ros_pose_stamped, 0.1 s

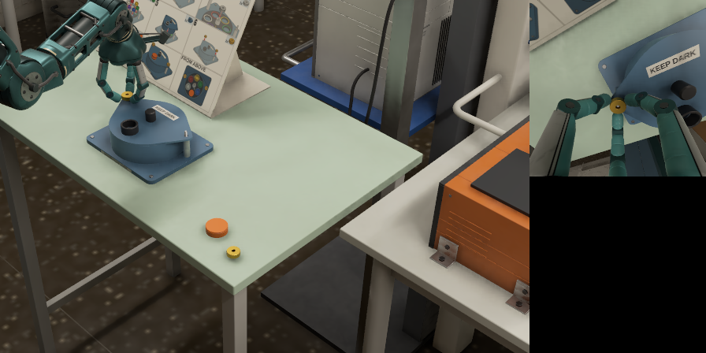R 490 257 957, 0 -1 -100, -64 -77 0, 25, tips 0 -21 152, 18 10 152, -18 10 152. Base. Camera -87 -1269 1979, 41 68 -61, 86 -51 1
pose: {position: {x: 0.4904, y: 0.2571, z: 0.9569}, orientation: {x: 0.940, y: -0.340, z: 0.000, w: 0.003}}
gripper: {position: 0.0250}
thumb: {thumb_x: 0.0000, thumb_y: -0.0207, thumb_z: 0.1521}
index: {index_x: 0.0181, index_y: 0.0104, index_z: 0.1517}
middle: {middle_x: -0.0180, middle_y: 0.0104, middle_z: 0.1522}
base: {forward: 0.0000, left: 0.0000, turn_left: 0.000}

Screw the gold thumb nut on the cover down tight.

pose: {position: {x: 0.4909, y: 0.2569, z: 0.9569}, orientation: {x: 0.994, y: -0.107, z: -0.001, w: 0.000}}
gripper: {position: 0.0342}
thumb: {thumb_x: 0.0000, thumb_y: -0.0244, thumb_z: 0.1521}
index: {index_x: 0.0226, index_y: 0.0130, index_z: 0.1516}
middle: {middle_x: -0.0211, middle_y: 0.0126, middle_z: 0.1522}
